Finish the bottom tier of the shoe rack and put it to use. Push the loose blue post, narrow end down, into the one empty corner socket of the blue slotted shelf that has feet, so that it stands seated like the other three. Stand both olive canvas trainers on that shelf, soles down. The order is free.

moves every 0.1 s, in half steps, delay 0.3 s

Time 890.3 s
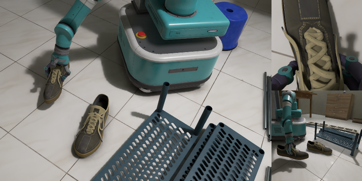C547 R433695448476594476403479515042t500470621i510527623m490525622e490594474

hold
R505476485501498498500
R512456466499494498500
R526452443499486496500
R537458421500480494500
R547464408500478494500
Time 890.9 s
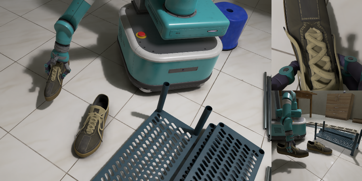C547 R434692445477594476403480514040t500471621i510526622m490524622e490588472

R555470404499478496500
R558474405501476496500
R562476408501474496500
R564476409501472498500
R567478412501472498500
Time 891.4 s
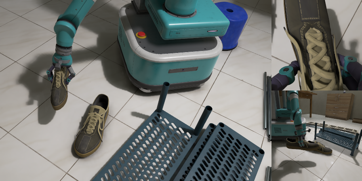C547 R446682423486595472401484496039t500472621i510526622m490524622e496581459

R571480413500470500500
R574482416500470500500
R577484419499468502500
R580486422501466502500
R586488426501466504500
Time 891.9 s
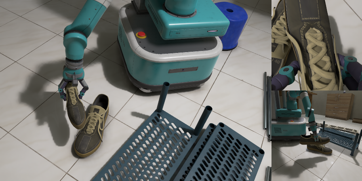C547 R464677399494595471406485470039t500472621i510526622m490524622e506578446

R587492428501466504500
R590496431501464504500
R591498434499466504500
R595502437498470501500
R595506441498474501500
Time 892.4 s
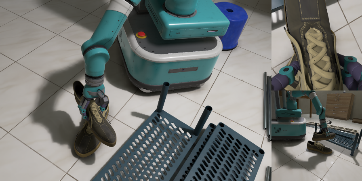C547 R486674379500596471420483442039t500472621i510526622m490524622e518578434

R597512442496478501500
R596518446494482498500
R596522452495486496500
R593528457495490494500
R568542469495492494500
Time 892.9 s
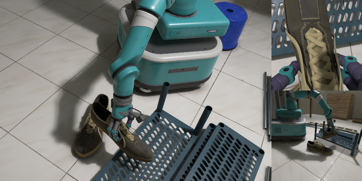C547 R515677361506595470438480424039t500472621i510526622m490524622e532583426

R541554483
R518548495
R504536499
R498518499
hold
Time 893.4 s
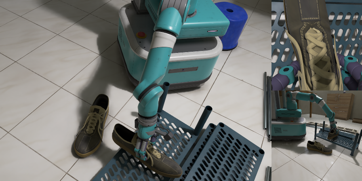C547 R531688354511594468443480421039t500472621i510526622m490524622e540596423

hold
R500500500t500519495i500487497m500485496
R500498500t500507499i500496499m500495499
Rt500499500i500501500m500501500
R500496500t500498500i500502500m500502500
Rt500498500i500503500m500503500
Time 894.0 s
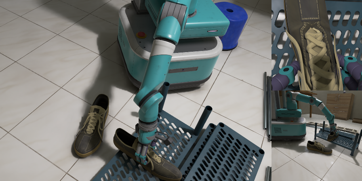C547 R531691354511594468442479421039t500471621i510526622m490524622e540599424

R500496500t500498500i500504500m500504500
Rt500489500i500514500m500516500
R500494500t500481499i500520500m500523500
R499474502t500479500i500521500m500523500
R499450504t500487500i500514500m500515500
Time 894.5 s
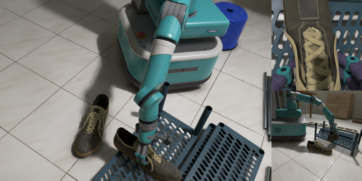C547 R531690354511594468443479421048t500467622i510530622m490528622e540599423

R498424506t500494500
R503404509502498499500
R522392511506496500500
R541392510509494499500
R552394514509494499500
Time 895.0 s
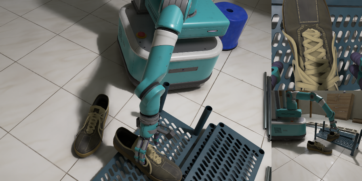C547 R530678355511594467443479421092t500446622i510552623m490553623e539581423

R559394520511494499500
R559396526513496500500
R554400535515500500500
R534410552518512497500
R505428564521526492500
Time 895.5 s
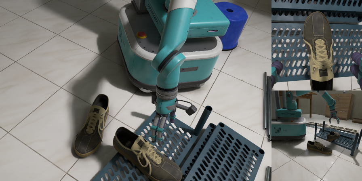C547 R542649359513596475446485417093t500446622i510553623m490553623e548557428

R461480559521542486500
R423534545518554482500
R405562536514556483500
R405568531510552486500
R405570529507546490500
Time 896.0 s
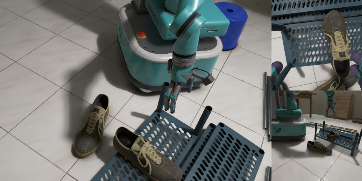C547 R543635373516598486428502430093t500446622i510553623m490553623e545546436

R405570529504544493500
R405570529501542498500
R406570532498542499500
R406570532498542501500
R406568532497542503500
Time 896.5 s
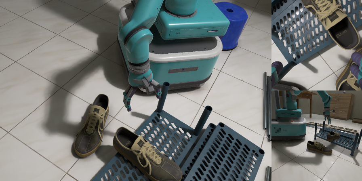C547 R515655382520597484405515473093t500446622i510553623m490553623e528558435

R408570534494542505500
R410570533494542505500
R421572532494538506500
R435572528496532507500
R454568519496522505500
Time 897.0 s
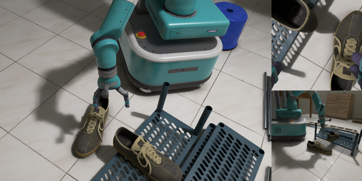C547 R492672390512596475401514507093t500446622i510553623m490553623e513571440

R476558509497512503500
R491534503
R498512499499502502500
hold
hold
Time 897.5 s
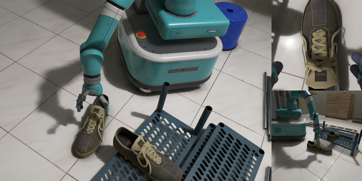C547 R479689396503596471405512528093t500446622i510553623m490553623e508585442

R501528502500492500500t500506500i500495500m500496500
R503558505500486500500t500507500m500495500
R502570501500490500500i500495500m500495500
R503566497500496500500i500494500m500495500
R502556494499498502500i500494500m500495500
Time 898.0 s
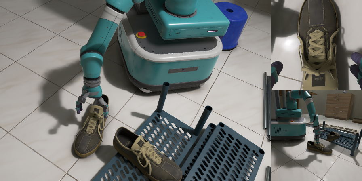C547 R479696396504596471403511523086t500450622i510550623m490550623e508591442

R501540496i500494500m500494500
R501522498t500502500i500494500m500494500
Rt500503500i500494500m500494500
Rt500504500i500494500m500495500
Rt500504500i500494500m500494500
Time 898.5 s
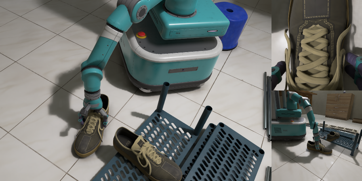C547 R480708395504596471403511521076t500453622i510543623m490544623e509606443

Rt500504500i500495500m500495500
Rt500504500i500500501m500495500
Rt500499500i500501500m500495500
Rm500495500
Rm500495500
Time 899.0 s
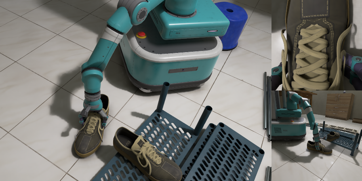C547 R480708395504596471403510521065t500458622i510537623m490536623e509606443

Rt500507500i500496500m500496500
Rt500519499i500488499m500489498
Rt500530495i500480497m500481496
Rt500531494i500478496m500478495
Rt500531493i500476495m500476494
Rm500475494
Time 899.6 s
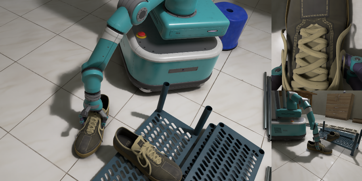C547 R480708395504596471403510521059t500461622i510536623m490532623e509606443

R500496500i500476496
R498476499m500476494
R499454498
R499436498
R502432501
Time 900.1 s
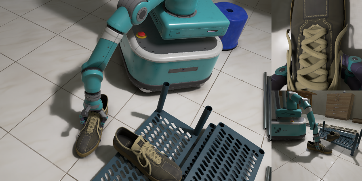C547 R480705395504596471403510521048t500466622i510531623m490527623e509604443

R501452502
hold
Rt500525493i500480494m500478493
Rt500527492i500478493m500476492
R500494500
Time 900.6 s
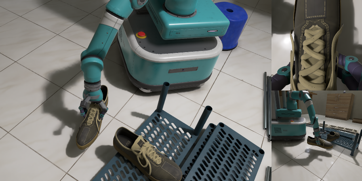C547 R480694395504596471403510521042t500470621i510528623m490525623e508590442

R500470500501496498500
R502442501501490498500
R505418504498480499500
R511404505496468499500
R522396509496458499500
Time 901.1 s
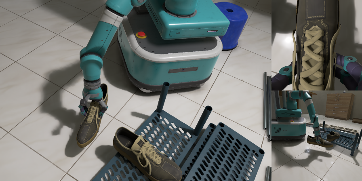C547 R480688395505596471402511518038t500472621i510526622m490523623e508585442

R536398511496450499500
R560416510498440499500
R584440507500432500500
R601470498504432501500
R608496489506438500500
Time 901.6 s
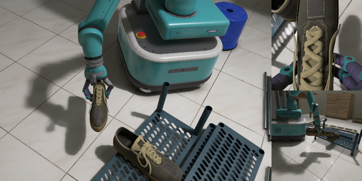C547 R491662398518595474405511472037t500472621i510525622m490522623e511563445

R606518480505450497500
R604532475505462497500
R601538470502472499500
R596540467501478498500
R595544464500482500500
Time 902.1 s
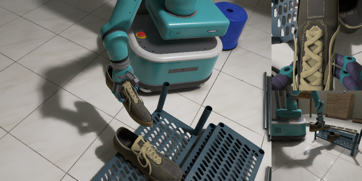C547 R516664394527595488426513434037t500473621i510525622m490522623e524560437

R593546464498484501500
R591548463496486501500
R586550466496488501500
R560556476498492501500
R533560487498496499500
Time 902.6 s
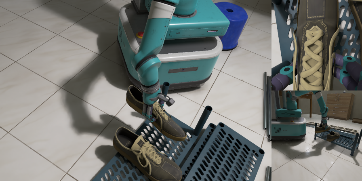C547 R542676385528596492439512422037t500472621i510525622m490522623e538569426

R514552496
R502536499
R498518499
hold
hold
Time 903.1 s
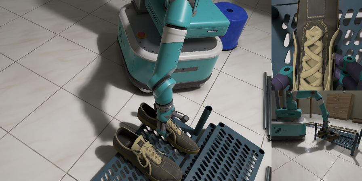C547 R551690382529596493442511419037t500472621i510525622m490522623e543582422

Rt500519495i500486497m500483495
R500498500t500507499i500495499m500494499
R500496500t500499500i500501500m500501500
Rt500498500i500502500m500502500
R500496500t500497500i500503500m500503500
R500496500t500497500i500503500m500503500
R500496500t500488500i500513500m500516500
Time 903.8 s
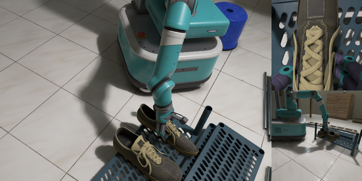C547 R551691382529596492442511419041t500470622i510527623m490524623e543582422

R500496500t500478500i500520501m500523500
Ri500522500m500524500
R500494500
R498476499
R494454500
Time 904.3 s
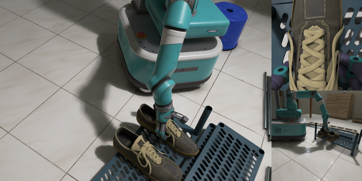C547 R551690382529595492442511419072t500455622i510542624m490541624e543581422

R493436502
R491422503
R481414509500500500500
R473412515
R469420520
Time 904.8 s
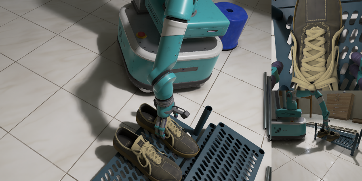C547 R550679382529596492442511419092t500446622i510552623m490552623e543570425

R466430523
R470444524
R477458520
R488476513
hold
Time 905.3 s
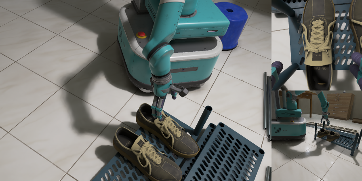C547 R542658387528595491442510419092t500446622i510552623m490552623e539553433

hold
hold
hold
hold
hold
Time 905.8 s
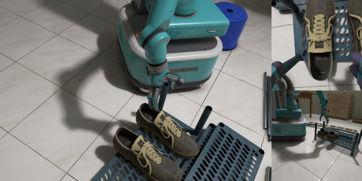C547 R540653389529595492442511419092t500446622i510553623m490552623e539550435

hold
hold
hold
hold
hold
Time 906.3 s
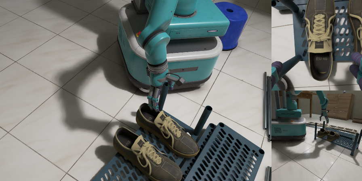C547 R540654389529596492442511419092t500446622i510553623m490552623e539550435

done
